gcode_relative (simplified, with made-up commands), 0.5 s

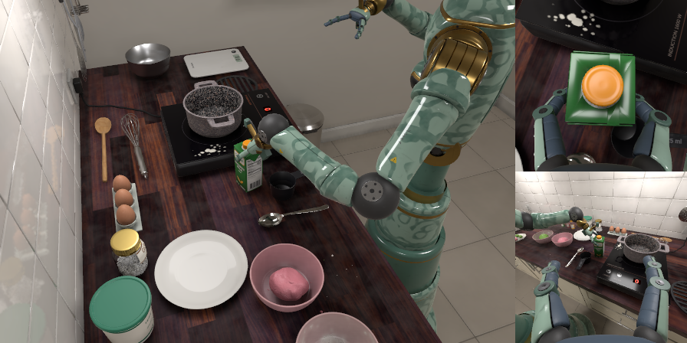R 316 -89 313, 31 92 -24, 95 -32 3, 83, tips 0 -50 96, 0 49 97. L 412 254 107, 50 -28 -82, -50 -86 0, 48, tips 0 29 96, 0 -29 97. Camera 44 940 773, 33 -65 -68, -89 -45 0

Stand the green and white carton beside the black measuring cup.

T1 G91 G1 X7.7 Y40.5 Z-29.0 A0.0 B0.1 C-1.8 S49.0
T1 M100 (thumb) 0.0 20.8 2.2
T1 M100 (index) 0.0 -28.9 2.2
T2 G91 G1 X0.2 Y-0.8 Z-6.8 A0.0 B0.0 C0.0 S43.0
T2 M100 (thumb) 0.0 23.0 5.0
T2 M100 (index) 0.0 -33.3 10.0
